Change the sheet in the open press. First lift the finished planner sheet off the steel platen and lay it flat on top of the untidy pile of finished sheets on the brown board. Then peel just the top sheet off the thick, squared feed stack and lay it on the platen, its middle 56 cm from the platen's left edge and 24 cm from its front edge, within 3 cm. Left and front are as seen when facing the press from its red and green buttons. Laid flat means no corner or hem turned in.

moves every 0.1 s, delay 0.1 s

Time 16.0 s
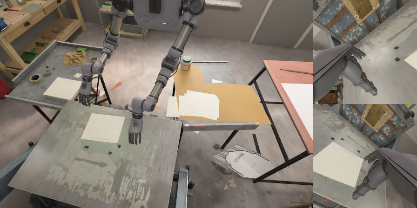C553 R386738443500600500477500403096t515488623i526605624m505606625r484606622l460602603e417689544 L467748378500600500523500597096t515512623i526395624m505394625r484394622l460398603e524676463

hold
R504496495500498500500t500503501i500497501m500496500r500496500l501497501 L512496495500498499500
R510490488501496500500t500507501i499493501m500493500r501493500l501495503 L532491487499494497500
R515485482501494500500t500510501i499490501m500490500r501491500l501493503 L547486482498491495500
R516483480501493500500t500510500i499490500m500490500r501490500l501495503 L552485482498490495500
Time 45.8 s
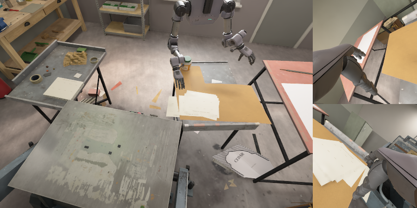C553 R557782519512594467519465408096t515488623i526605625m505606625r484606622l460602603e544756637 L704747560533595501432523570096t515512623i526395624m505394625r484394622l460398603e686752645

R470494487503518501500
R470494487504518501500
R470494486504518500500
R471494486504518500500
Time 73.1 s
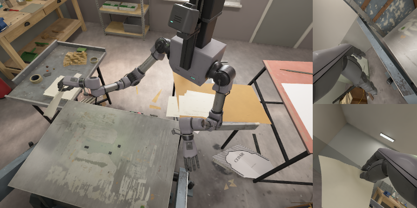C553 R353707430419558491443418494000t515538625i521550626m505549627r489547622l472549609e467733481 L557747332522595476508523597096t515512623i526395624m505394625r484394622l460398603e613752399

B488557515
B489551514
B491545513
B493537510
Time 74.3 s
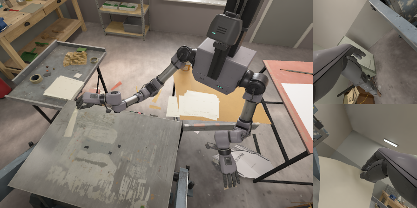C553 R387707401420558485443418490000t515538625i521550626m505549627r489547622l472549609e494733461 L597747315524595477501523597096t515512623i526395624m505394625r484394622l460398603e644752387

hold
hold
hold
hold
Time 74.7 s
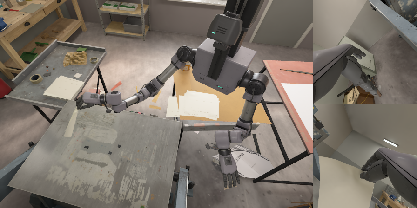C553 R387707401420558485443418490000t515538625i521550626m505549627r489547622l472549609e494733461 L597747315524595477501523597096t515512623i526395624m505394625r484394622l460398603e644752387

hold
R508516502
R517533504
R526543506501500499500
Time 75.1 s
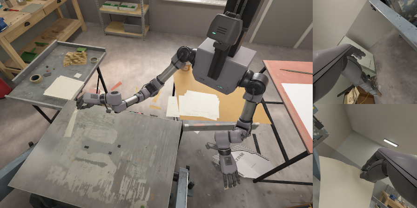C553 R388708401419557485443418490000t515538625i521550626m505549627r489547622l472549609e495734462 L597747315523595477501523597096t515512623i526395624m505394625r484394622l460398603e644752387

R529540506501500498500
R531537505
R531536505500500498500
R532538505
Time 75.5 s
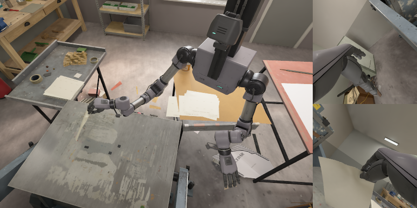C553 R399725403420559486442419489000t515538625i521550626m505549627r489547622l472549609e504742469 L597747315524595477501523597096t515512623i526395624m505394625r484394622l460398603e644752387

R531537505500500498500
R529537505500499498500
R526534505500499497500
R522532504501500496500
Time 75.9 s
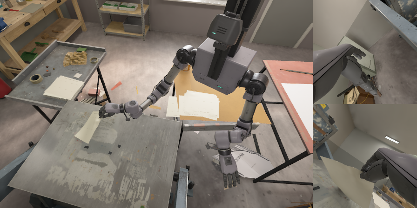C553 R413740406422561486440421489000t515538625i521550626m505549627r489547622l472549609e515749476 L597747315524595477501523597096t515512623i526395624m505394625r484394622l460398603e644752387

R518531503501500496500
R516530502501500496500
R515530503501500495500
R515529502501500495500
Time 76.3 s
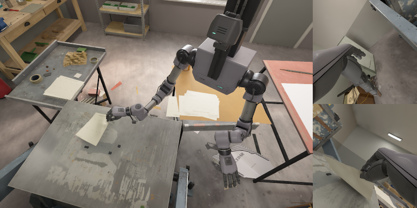C553 R422755407426566487435425488000t515539625i521550626m505549627r489547622l472549609e525753480 L597747315524595477501523597096t515512623i526395624m505394625r484394622l460398603e644752387

R516529502501500495500
R516529502501500495500
R515529503501500495500
R515529503500500495500
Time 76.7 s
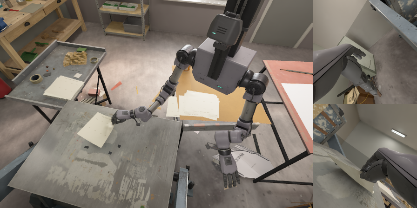C553 R428766408430570488431429487000t515539625i521550626m505549627r489547622l472549609e529754481 L597747315524595477501523597096t515512623i526395624m505394625r484394622l460398603e644752387

R515529503500500495500
R516530502501500495500
R514527502501500496500
R509518501
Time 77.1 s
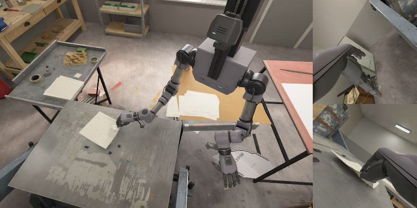C553 R435779410436576488426435487000t515539625i521550626m505549627r489547622l472549609e535755482 L597747315524595477501523597096t515512623i526395624m505394625r484394622l460398603e644752387

hold
hold
hold
hold
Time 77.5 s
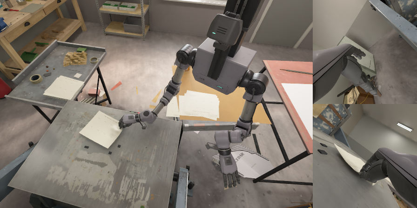C553 R436783410436576489425435487000t515539625i521550626m505550627r489547622l472549609e536755482 L597747315524595477501523597096t515512623i526395624m505394625r484394622l460398603e644752387

hold
hold
R500500500
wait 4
R500500501500496499500
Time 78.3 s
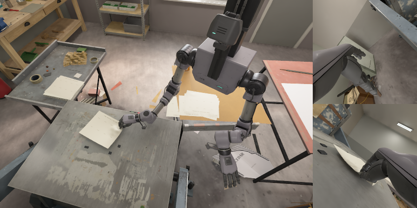C553 R436782410436576489425435487000t515539625i521550626m505550627r489547622l472549609e536755482 L597747315524595477501523597096t515512623i526395624m505394625r484394622l460398603e644752387

R500500502500492499500
R500500503500490500500m500494496
R500501502500490500500
R500500501500490500500
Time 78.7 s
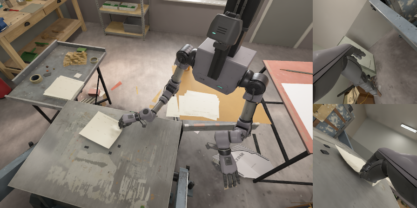C553 R436782410438577483426436480000t515539625i521550626m505550627r489547622l472549609e535755486 L597747315524595477501523597096t515512623i526395624m505394625r484394622l460398603e644752387

R500500501500490500500
R500500502500490500500
R500500502500491500500
R500500501500494500500
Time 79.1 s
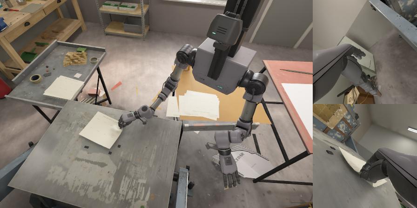C553 R436782410441577475430436469000t515539625i521551626m505550626r489547622l472549609e532754493 L597747315524595477501523597096t515512623i526395624m505394625r484394622l460398603e644752387

hold
hold
hold
hold
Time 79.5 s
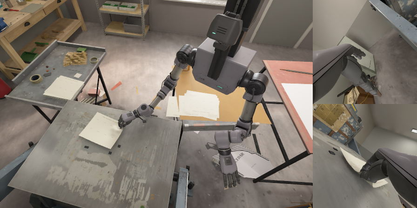C553 R437782411442577472432436466000t515539625i521551626m505550626r489547622l472549609e531753495 L597747315524595477501523597096t515512623i526395624m505394625r484394622l460398603e644752387

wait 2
Rt502517494m500494497
Rt501510496i500496498m500499498r500505500l499505501
Rt500497499i501508500m500510499r499515501l498511501
Rt500488500i501514501m500511499r498517500l496520501
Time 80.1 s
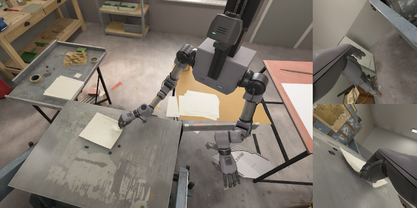C553 R437782411442577472432436466000t515540624i521552626m505551625r489550622l471552610e531753495 L597747315524595477501523597096t515512623i526395624m505394625r484394622l460398603e644752387

Rt500486500i502516499m500515500r499511499l497513499
Rt500490500i501510499r499508499
Rl499502499
Ri500501500
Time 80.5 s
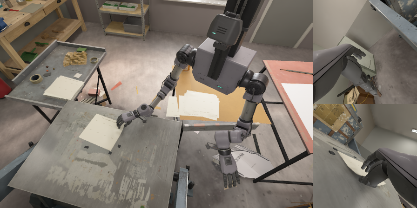C553 R437782411442577472432436466024t515527624i522567625m505566625r488565621l468566609e531753495 L597747315524595477501523597096t515512623i526395624m505394625r484394622l460398603e644752387

hold
hold
R500499500
hold
hold
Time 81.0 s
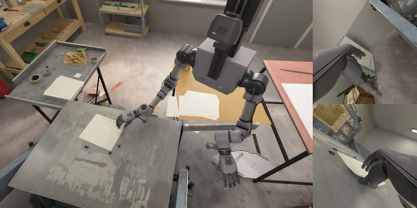C553 R437782411442577472432436466026t515526624i522568625m505567625r487568621l468568609e531753495 L597747315524595477501523597096t515512623i526395624m505394625r484394622l460398603e644752387

hold
R510498505500500499500t500496500i500504500m500505500r500504500l499505500
R518496509501500497500t500492500i501508500m500508500r499508500l498508500
R522494511502501495500t500490500i501510500m500510500r499510500l498510500
R518491509502501495500t500489500i501510500m500510500r499510500l498508500
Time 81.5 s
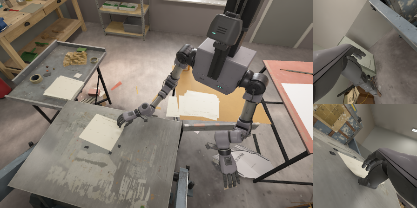C553 R440781413444578472430437465034t515522624i523572625m505572625r487572621l467573609e534753498 L597747315523595477501523597096t515512623i526395624m505394625r484394622l460398603e644752387

R512484505503502493500t500489500i501510500m500510500r499510500l498510500
R507479503505503490500m500507500
R501475500506504487500
R495475498506504486500
